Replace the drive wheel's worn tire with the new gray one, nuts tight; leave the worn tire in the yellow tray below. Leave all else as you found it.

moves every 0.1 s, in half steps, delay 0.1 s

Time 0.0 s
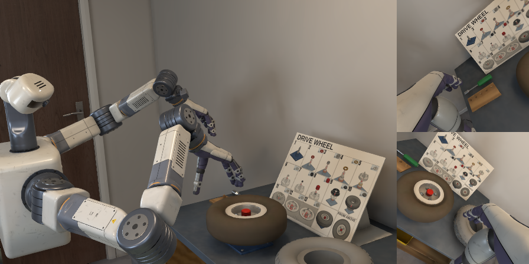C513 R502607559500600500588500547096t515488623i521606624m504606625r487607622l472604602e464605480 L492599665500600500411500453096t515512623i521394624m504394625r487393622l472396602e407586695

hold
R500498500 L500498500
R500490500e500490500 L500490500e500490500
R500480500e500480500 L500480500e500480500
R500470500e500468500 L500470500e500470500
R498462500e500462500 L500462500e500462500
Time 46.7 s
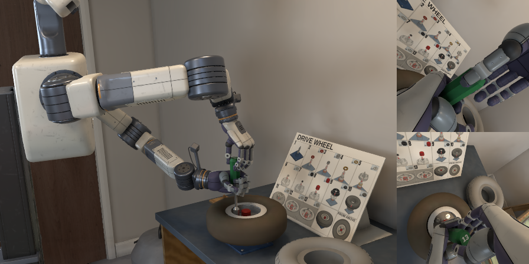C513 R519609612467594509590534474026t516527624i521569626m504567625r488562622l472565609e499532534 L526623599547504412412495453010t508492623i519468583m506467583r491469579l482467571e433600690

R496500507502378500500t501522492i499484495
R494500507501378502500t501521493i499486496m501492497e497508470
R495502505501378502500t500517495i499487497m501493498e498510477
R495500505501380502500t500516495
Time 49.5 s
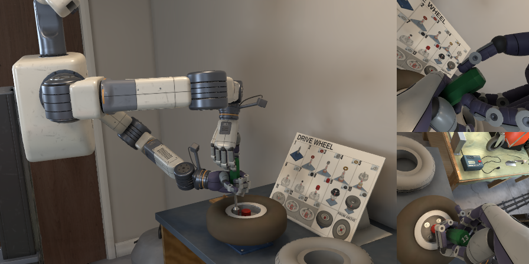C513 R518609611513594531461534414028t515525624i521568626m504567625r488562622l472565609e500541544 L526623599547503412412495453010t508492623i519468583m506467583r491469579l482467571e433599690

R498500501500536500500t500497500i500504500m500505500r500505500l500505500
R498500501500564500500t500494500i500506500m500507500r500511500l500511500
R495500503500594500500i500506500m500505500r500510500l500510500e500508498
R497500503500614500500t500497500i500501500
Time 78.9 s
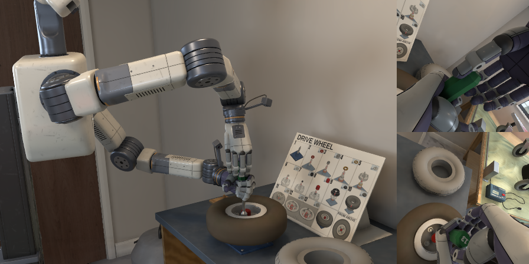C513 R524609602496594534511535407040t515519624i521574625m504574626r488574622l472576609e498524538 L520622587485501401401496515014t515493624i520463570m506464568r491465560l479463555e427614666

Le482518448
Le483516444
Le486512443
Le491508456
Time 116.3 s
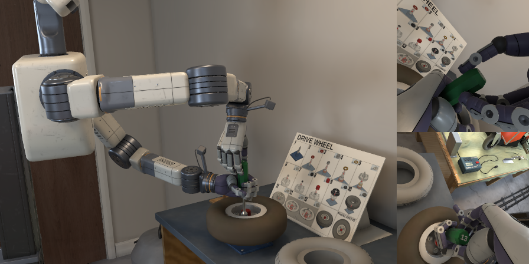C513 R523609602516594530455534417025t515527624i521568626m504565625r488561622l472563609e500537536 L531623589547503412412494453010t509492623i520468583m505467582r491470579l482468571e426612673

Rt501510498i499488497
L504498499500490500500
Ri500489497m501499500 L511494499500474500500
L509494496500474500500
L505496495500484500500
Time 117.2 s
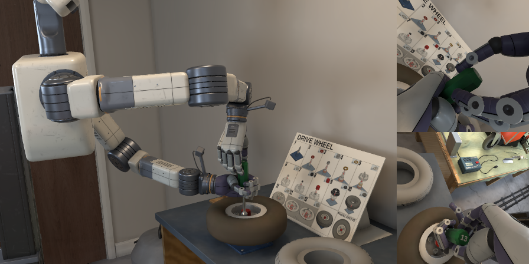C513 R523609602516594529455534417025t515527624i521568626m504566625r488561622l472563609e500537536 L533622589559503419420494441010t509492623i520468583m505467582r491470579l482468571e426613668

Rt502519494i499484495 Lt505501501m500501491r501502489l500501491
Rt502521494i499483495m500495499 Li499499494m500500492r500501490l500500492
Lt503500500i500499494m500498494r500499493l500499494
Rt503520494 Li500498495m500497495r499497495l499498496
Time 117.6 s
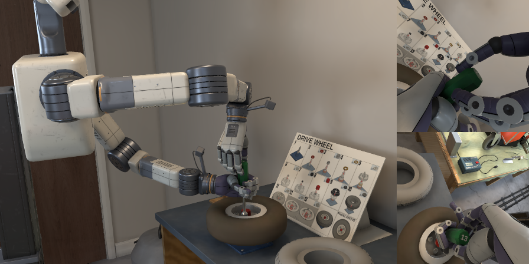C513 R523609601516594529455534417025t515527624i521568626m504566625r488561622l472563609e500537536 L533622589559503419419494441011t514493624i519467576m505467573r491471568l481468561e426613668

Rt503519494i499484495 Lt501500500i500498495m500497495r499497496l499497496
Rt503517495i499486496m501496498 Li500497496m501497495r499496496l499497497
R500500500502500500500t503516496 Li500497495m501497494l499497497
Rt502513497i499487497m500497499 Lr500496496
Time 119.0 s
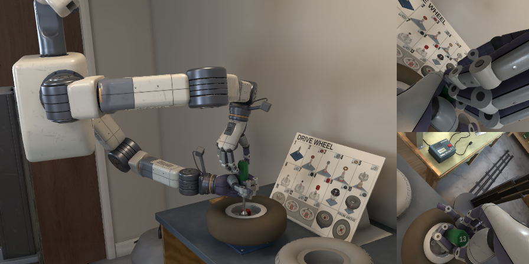C513 R523606602530594514415534459032t513522624i522571626m504568625r488564622l472566609e500537535 L533622589559504420420494441013t515493624i520464570m506465569r491467562l479462554e426614668

R468420488500622498500t502496500i500504500l500510500e492462444
R458422479500620500500t501498500i499501500m500503500e487460431 L499496498
R460430479500618500500e482458431 L499492498
R474450487500620500500t500501500e482464442 L500484498
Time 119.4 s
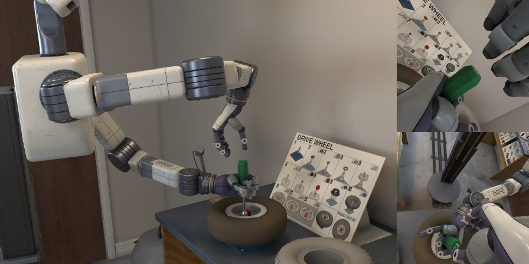C513 R516591598532594487413535536040t515519624i521574626m504573625r488574622l472576609e497529524 L533621589559503419420494441013t515493624i520464570m506465569r490467562l479462554e426613669

R494476500500620500500e486474459 L500474500500502500500
R509496506501622502500e488480468 L501466502498504500500
R515500508502620500500e489474479 L504462507496508501500
R515500506500620500500e488470482 L507470514491516502500
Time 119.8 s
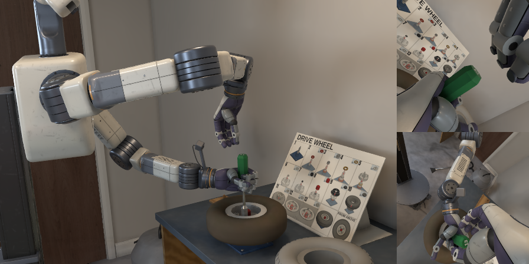C513 R516588597511594468469534589039t515520624i521574626m504573625r488575622l472576609e495524517 L533615590557502418418493443013t515493624i520464570m506465569r490467562l479462554e428611672

R515498506500620500500e488466489 L511478521489526501500
R515500506500622500500e489464495 L514486526485532502500
R514500503500620500500e489458503 L515490529485536502500
R514502503500618500500e491458512 L515496529484536504500
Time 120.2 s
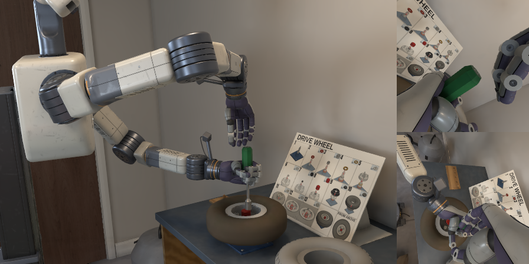C513 R518588598483594470544535583039t515520624i521574626m504573625r488575622l472576609e492516516 L535612594539494408408488462013t515493624i520464570m506465569r490467562l479462554e429609677

R512500501500620500500e492458523 L515496529484536504500
R512500501500620500500e494462530 L514496526483536504500e506508470
R511500499500620500500e495466534 L512496524483536502500
R510500501500620500500e498470541 L514496524485536502500
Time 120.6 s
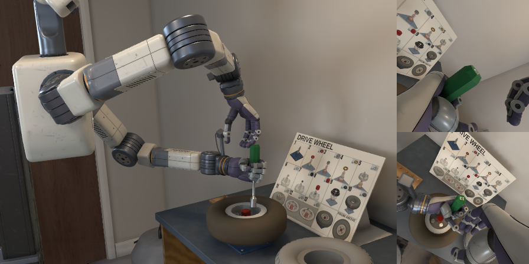C513 R520588599466594492591535522039t515520624i521574626m504573625r488575622l472576609e491509521 L537611599515484403402482488013t515493624i520464570m506465569r490467562l479462554e430610672

R510498501498620500500e498472547 L514494524485536502500
R508500500498622500500e499478551 L513498522485534502500
R506500500498620500500e500484549 L508504517487528503500
R504500499500620500500 L504508507493518502500
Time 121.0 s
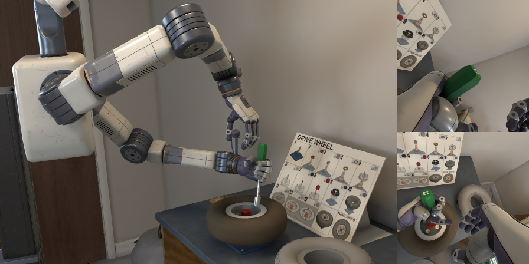C513 R522588600471594519578535448039t515520624i521574626m504573625r488575622l472576609e491504530 L539610604494473404403481512013t515493624i520464570m506465569r490467562l479462554e439605668

R504498499500620500500e502492548 L500510500
R502500500500620500500 L499508498500502500500
R501500504498618500500
R501502504498590500500
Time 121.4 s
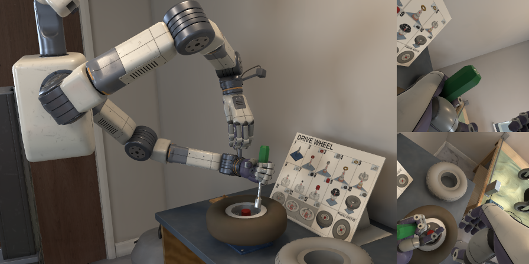C513 R523588601495594534513534407039t515520624i521574626m504573625r488575622l472576609e491504539 L539611604490472405403480516013t515493624i520464570m506465569r490467562l479462554e441603667

R501500502500546500500
hold
L499500498
hold
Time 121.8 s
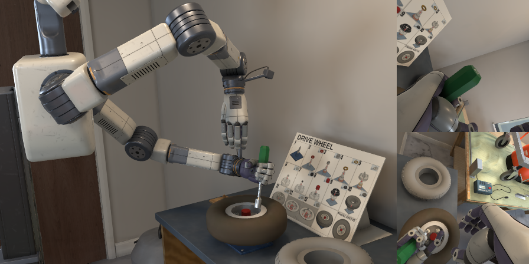C513 R524588601502594534494534406039t515520624i521574626m504573625r488575622l472576609e492504540 L539611604490472405403480516013t515493624i520464570m506465569r490467562l479462554e441603667

R500500500
hold
L498506500
R502500500 L494516499502496499500
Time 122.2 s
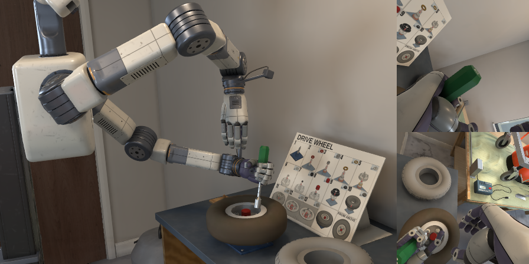C513 R524588601502594534494534406039t515520624i521574626m504573625r488575622l472576609e492505540 L539612604490472405403480516013t515493624i520464570m506465569r490467562l479462554e441604667

L493522496502494499500
R500500502 L495522495
R500500502 L497516495
Re496492507 L499514498
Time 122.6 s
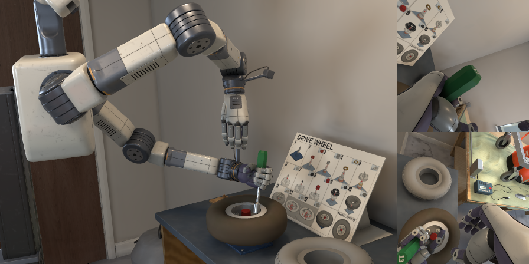C513 R524588601502594534494534406039t515520624i521574626m504573625r488575622l472576609e492505540 L538616603492473404403481513013t515493624i520464570m506465569r490467562l479462554e439605665

L500510500
hold
L499500498
L497500495
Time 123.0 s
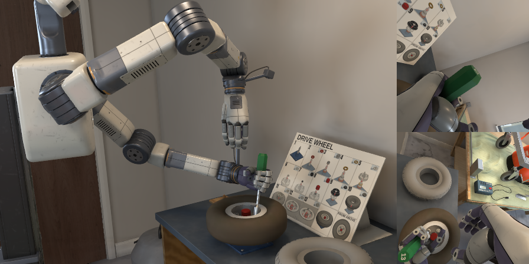C513 R524588601502594534494534406039t515520624i521574626m504573625r488575622l472576609e491504541 L538617603493473404403481513013t515493624i520464570m506465569r490467562l479462554e439605664

L496502493
L496502493
L493502488505500495500
L487502478515500489500
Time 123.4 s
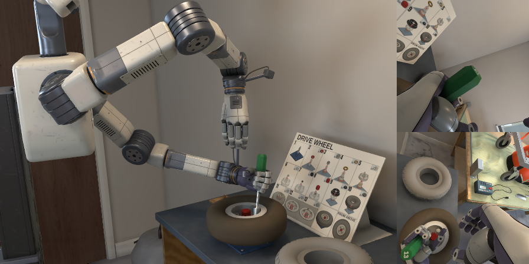C513 R524588602502594534494534406039t515520624i521574626m504573625r488575622l472576609e491504541 L537618601492474404402482513013t515493624i520464570m506465569r490467562l479462554e439606664

L482506473522500487500
L481508470526500486500
R509514506 L481510470526500486500
R527534517 L483512471525500484500
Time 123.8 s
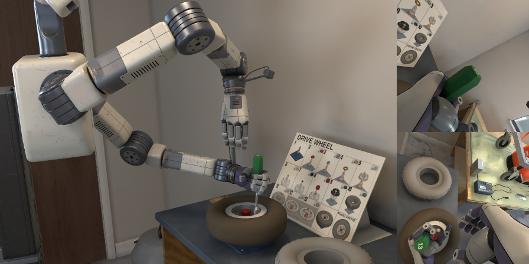C513 R524589602502594534494534406039t515520624i521574626m504573625r488575622l472576609e492504542 L533620595490492401401490511013t515493624i520464570m506465569r490467562l479462554e436608666

R541552525 L487512478520500487500
R546560528e524566535 L491508485515500491500
R536560522e524572521 L496504493
R520558511e520568509 L499502498502498499500
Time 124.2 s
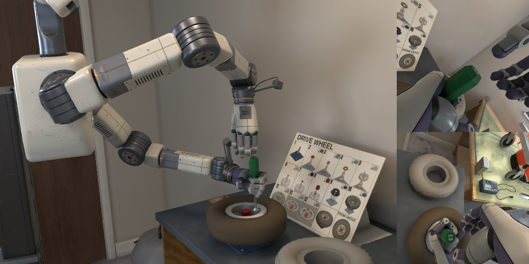C513 R532600607501594534494534406039t515520624i521574626m504573625r488575622l472576609e496516548 L531622592490503401401496510013t515493624i520464570m506465569r490467562l479462554e435608668

R508552502e513550499
R502544499 L500502500500500500500
R500530500
L500500500
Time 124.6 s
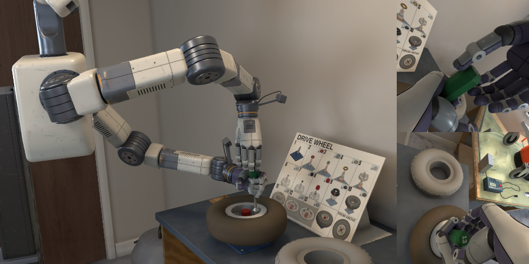C513 R533609607502594534494534406039t515520624i521574626m504573625r488575622l472576609e498524548 L531622592490504401401496509013t515493624i520464570m506465569r490467562l479462554e435608668

hold
hold
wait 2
Le494510484
Le489516470
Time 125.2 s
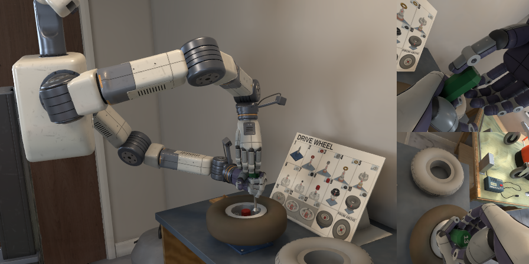C513 R533609607502594534494534406039t515520624i521574626m504573625r488575622l472576609e498524548 L531622592490504401401496509013t515493624i520464570m506465569r490467562l479462554e435609667

Le487518462
Le487514462
hold
hold
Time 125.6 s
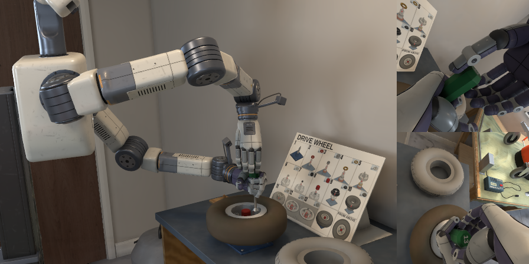C513 R533609607502594534494534406039t515520624i521574626m504573625r488575622l472576609e498524548 L531622592490504401401496509013t515493624i520464570m506465569r490467562l479462554e432611660

hold
L506502500500482500500
L515502500500466500500
L516500500500458500500
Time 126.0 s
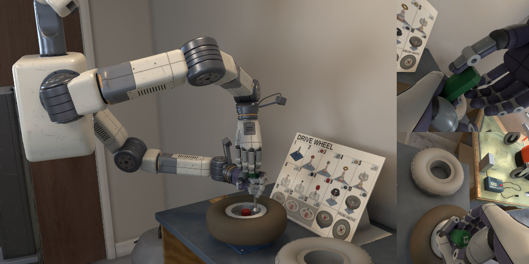C513 R533609607502594534494534406039t515520624i521574626m504573625r488575622l472576609e498524548 L532622592498504400400496502013t515493624i520464570m506465569r490467562l479462554e429614660

L516500500500456500500
L518500503498454500500
L518502503498456501500e470518480
L515502504498462500500e481512487
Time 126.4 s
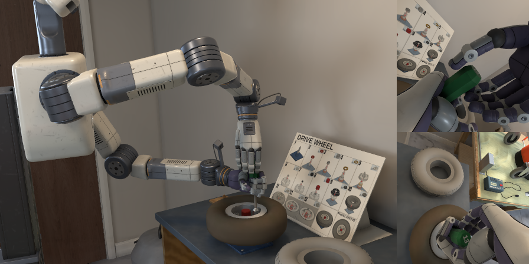C513 R533609607502594534494534406039t515520624i521574626m504573625r488575622l472576609e498524548 L537622592527504404404496472013t515493624i520464570m506465569r490467562l479462554e422618657

L512500503498468500500e481512470
L510498502498472500500e471514435
L506500501498480500500
L502500499500490500500
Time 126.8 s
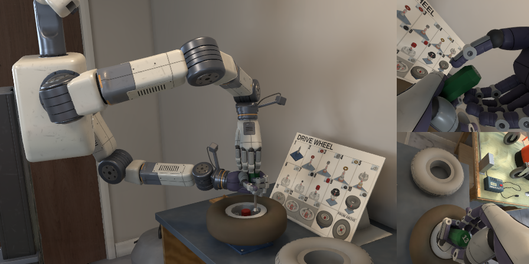C513 R533609607502594534494534406039t515520624i521574626m504573625r488575622l472576609e498524548 L540622594547503412412496453013t515493624i520464570m506465569r490467562l479462554e417620648

hold
L500500500
hold
hold
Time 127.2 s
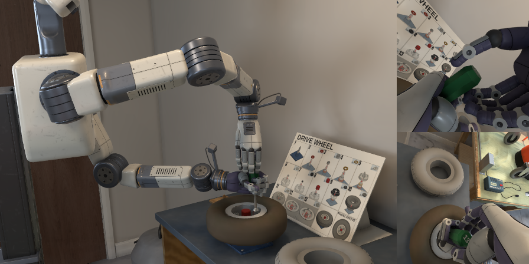C513 R533609607502594534494534406039t515520624i521574626m504573625r488575622l472576609e498524548 L540622594549504413413496451013t515493624i520464570m506465569r490467562l479462554e417620646

Le506498516
Le510496527
hold
Le506498516
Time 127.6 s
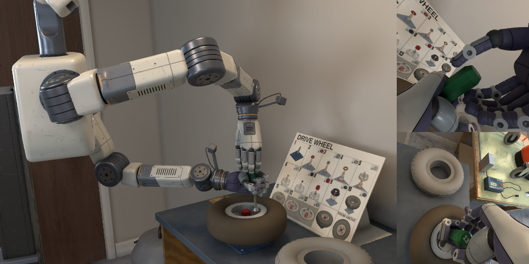C513 R533609607502594534494534406039t515520624i521574626m504573625r488575622l472576609e498524548 L540622594549504413413496451013t515493624i520464570m506465569r490467562l479462554e418620650

hold
Le506498516
hold
Le505498512
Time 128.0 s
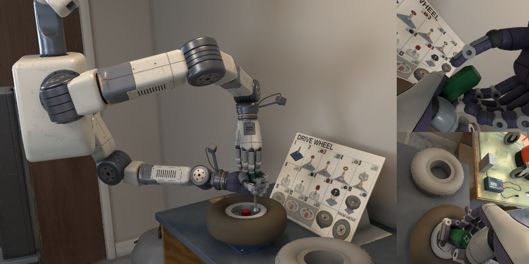C513 R533609607502594534494534406039t515520624i521574626m504573625r488575622l472576609e498524548 L540622594549504413413496451013t515493624i520464570m506465569r490467562l479462554e419619652

hold
Le504498509
hold
Le504498507
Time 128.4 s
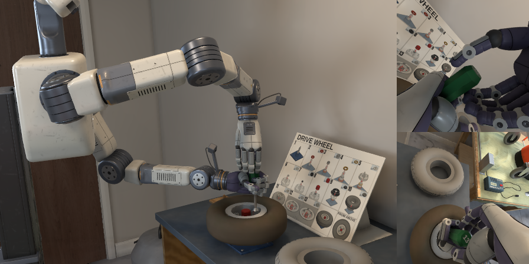C513 R533609607502594534494534406039t515520624i521574626m504573625r488575622l472576609e498524548 L540622594549504413413496451013t515493624i520464570m506465569r490467562l479462554e420619654

hold
Le504498507
hold
L500500498e506496510
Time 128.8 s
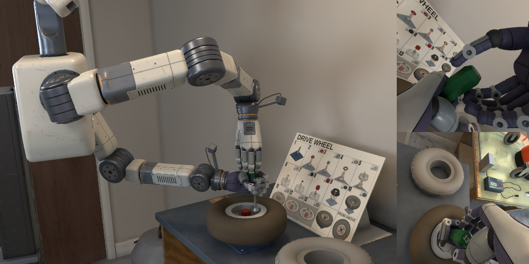C513 R533609607502594534494534406039t515520624i521574626m504573625r488575622l472576609e498524548 L540622594549504413413496451013t515493624i520464570m506465569r490467562l479462554e420618655

Le506496510
Le505496512
Le505496512
Le507496514
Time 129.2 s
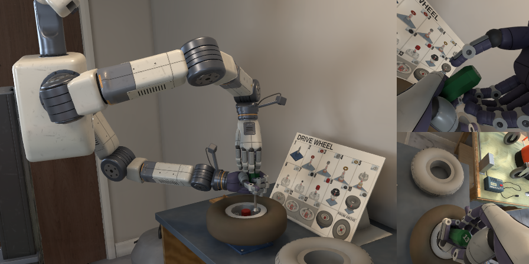C513 R533609607502594534494534406039t515520624i521574626m504573625r488575622l472576609e498524548 L541622594549504413413496451013t515493624i520464570m506465569r490467562l479462554e422618658

L504500501498488501500e495504486
L511500505498468501500e480514443
L516500508498452500500e475514419
L514500510498452500500e484506424
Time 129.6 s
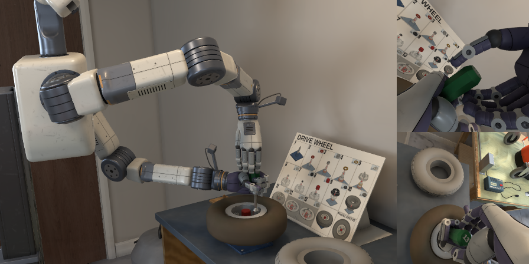C513 R533609608502594534494534406039t515520624i521574626m504573625r488575622l472576609e498524548 L542622595560504420420496440013t515493624i520464570m506465569r490467562l479462554e420619651

L508500508498466500500
hold
hold
hold
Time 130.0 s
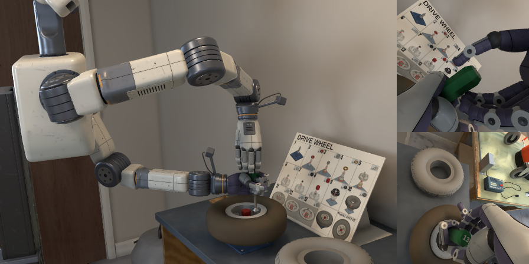C513 R533609607502594534494534406039t515520624i521574626m504573625r488575622l472576609e498524548 L545622597574503433433496426013t515493624i520464570m506465569r490467562l479462554e419619644

hold
L500500498500498500500
hold
hold
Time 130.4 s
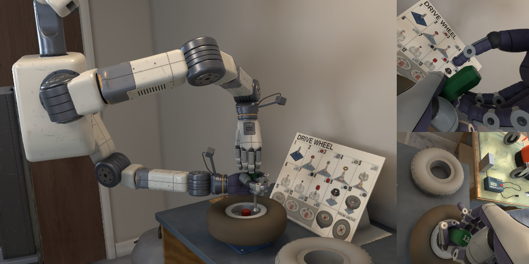C513 R533609607502594534494534406039t515520624i521574626m504573625r488575622l472576609e498524548 L545622597575503434434496425013t515493624i520464570m506465569r490467562l479462554e419619644

R500500500498498500500t500505500i500493500m500496501r500494500l500494500 L502498500496500501500
L504496501495500503500e507498506
R500500500500498500500t500505500i500493500m500495500r500494500l501495500 Le508498508
Rt500505500i500499499m500494499r500495500l501496500
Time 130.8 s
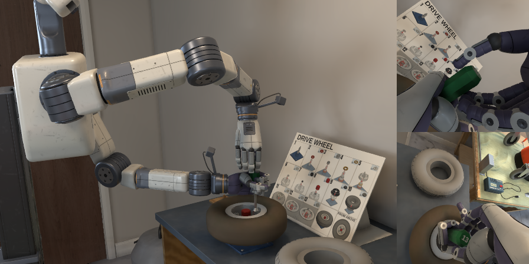C513 R533609607502594534495534406031t515524625i521570626m504570626r488569622l472571609e498524549 L545622597575503434434494425013t515493624i520464570m506465569r490467562l479462554e419619645

R500500500t501509498i500493498m500497499r500494500l500494500
Rt502525492i500483495m500494498
Rt503534486i499478493m501492496
Rt502524491i499482495m501493497 Li500502505m500500509r500500509l501501507
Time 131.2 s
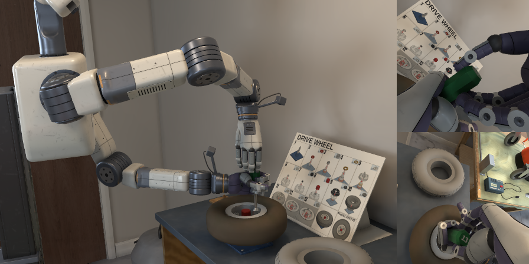C513 R533609607501594534495534406026t515527624i522569626m504567625r488563622l472565609e498524549 L545622597575503434434494425013t515493624i520464570m506465569r490467562l479462554e420619645

Rt502523492i499481495m501492497r500498500l500498500 Li500502506m500498512r500499511
Rt502524492m500491497 Li501501506m500497512r500498511l501501506
Rt502525491i499479494m500490497 Li500501506m500499509r500497511l501502505
Li500502505m500503504r500502505l501502504
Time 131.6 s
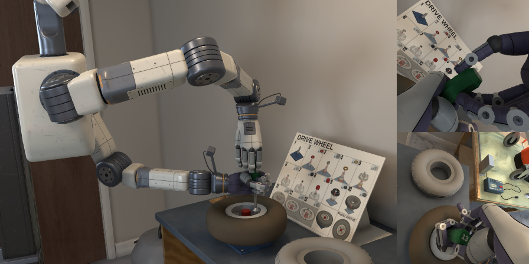C513 R533609607501594533495533406025t515528624i522570626m504568625r488561622l472563609e498524549 L545622597575503434434494425013t515493624i521466577m506463581r490466574l480464562e419619645

Ri498481494m501492497 Li499502504m500504501r501504502l501502504
Rt503522493i498482495 Li499502503m500503498l501502504
Rt502520494i498483496m501493498 Li499501502m500501498l501501504
Rt502518495i498484496 Lr500501500l501501504
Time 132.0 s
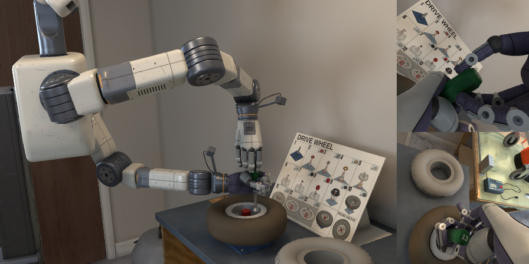C513 R533609607501594533495533406025t515528624i522569626m504567625r488561622l472563609e498524549 L545622597575503434434494425010t515493624i519469583m506467583r491469578l482467568e419619645

Rt502517495m500494498 Ll501501504
Rt502515496i499485496
Rt502514496i499486496m501495498
Rt502513496
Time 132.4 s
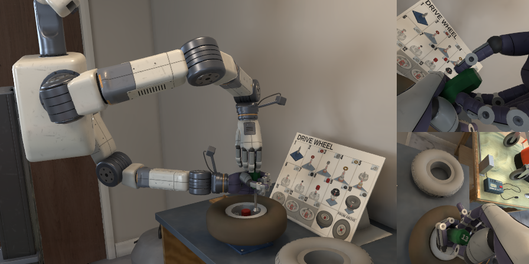C513 R533609607501594533495533406026t515527624i522569626m504567625r488561622l472563609e498524549 L545622597575503434434494425010t515493624i519469583m506467582r491470579l482468571e419619645

Rt502515496i499485496 L500500498
R500500502502496500500t502518495i499484496m500494498 L500504502
R500500502502490500500t502522493i498482495 L497506505500502500500e500500516
R501500502502472500500i498481495m501493498 L492506500500518500500e508498548
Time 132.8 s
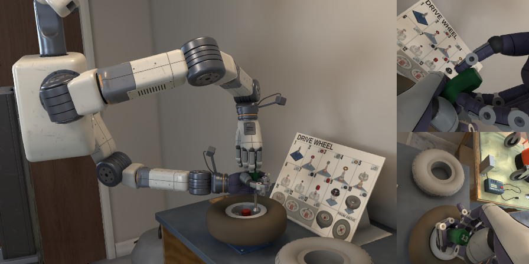C513 R533609607500594534498534406025t515527624i522569626m503567625r488561622l472563609e498524549 L545622597574503433433494426010t515493624i519469583m506467582r491470579l482468571e419619646

R503500503502450499500t502515496i499485496m501496499 L489504495500538500500e512494565
R505500503500420500500i499486496 L486502490500550500500e517490570
R505500503500396500500t502514497 L485500492500548500500e522484568
R505500503502384500500 L489500495500532500500e519486548
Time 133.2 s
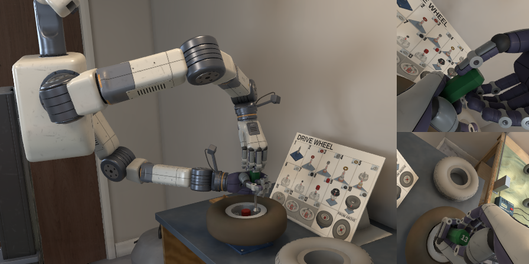C513 R534609607484594529544533417026t515527624i521569626m504566625r488561622l472563609e498523545 L541623595552503415415494448010t515493624i519469583m506467582r491470579l482468571e423617660

R503500503502382500500t502516496 Le509492521
R503500503502380500500t501513496i499489497m501498499
R501500504502380500500t501514496i499488497e500506459
R500500508500380500500
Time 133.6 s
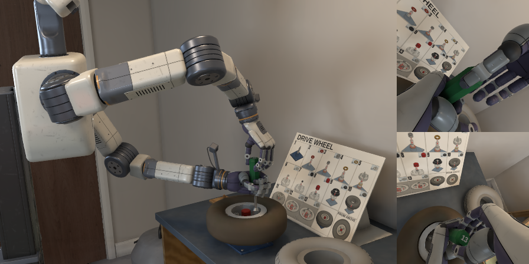C513 R534609607467594508591534477026t515526624i521568626m504566625r488561622l472563609e498523537 L540623594547503412412494453010t515493624i519469583m506467582r491470579l482468571e424616662

R498500508500380500500t502519495i499485496m500496499
R496500507500380502500t503524492i499483495m500494498e502522469
R497500505501380502500t502517495i499486496m500496499e502526476
R495500503500382500500t502519494i499485496
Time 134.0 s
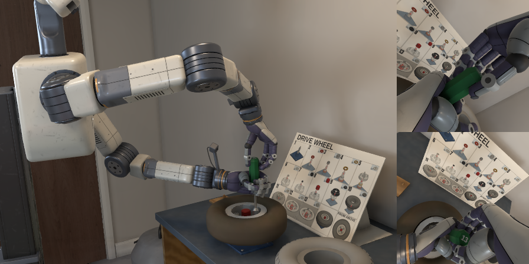C513 R534609608472594481578534552026t515527624i521569626m504566625r488561622l472563609e498527532 L541623595547503412412494453010t515493624i519469583m506467582r491470579l482468571e424616662

R494500500500384500500t502523493i499483495m501494498
R494500500500384502500t502521493m501495498e504540499
R494500499500382502500t502517495i499486496
R494500499498380501500t502515496i499487497m501496499
